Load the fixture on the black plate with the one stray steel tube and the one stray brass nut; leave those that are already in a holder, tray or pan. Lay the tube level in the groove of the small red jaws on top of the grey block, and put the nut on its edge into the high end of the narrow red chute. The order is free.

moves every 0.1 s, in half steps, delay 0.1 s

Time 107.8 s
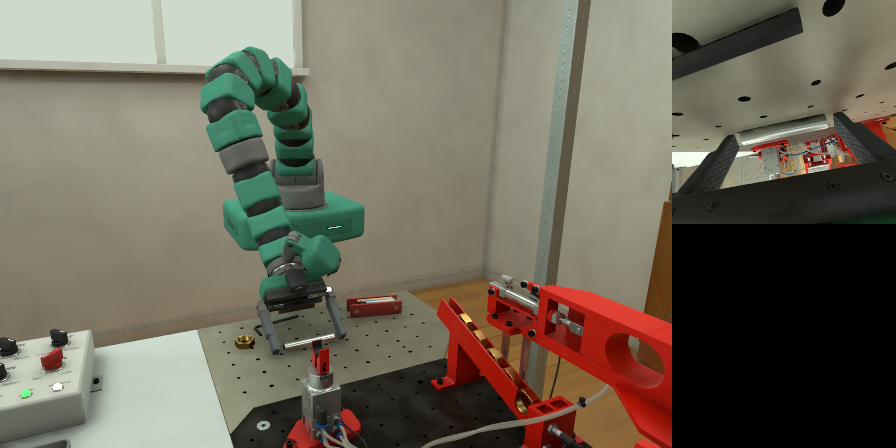C514 R486596423533561428591500542110e443500485

R501496502500500500460
R500496500500500500460
hold
R498498501500500500490
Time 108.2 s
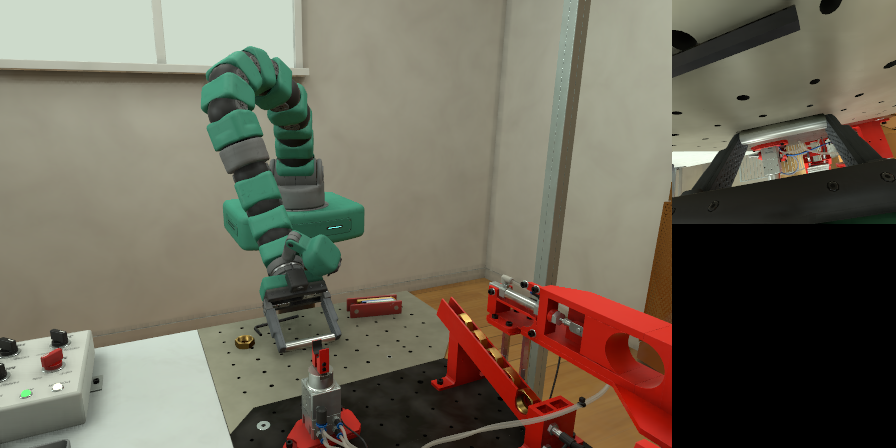C514 R486596423533561428591500542090e443500485

R498498501499500498490
R498498501499500498490
hold
R501498502
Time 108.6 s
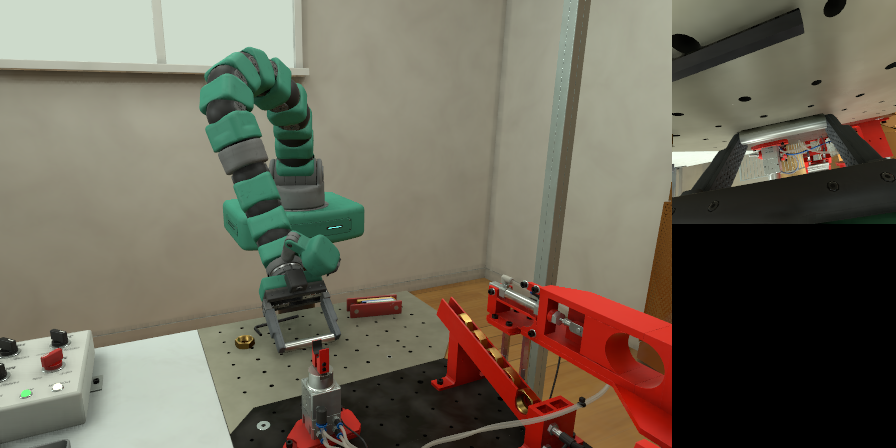C514 R486596423533561428591500542090e442501486

hold
hold
R500462500
R501426495
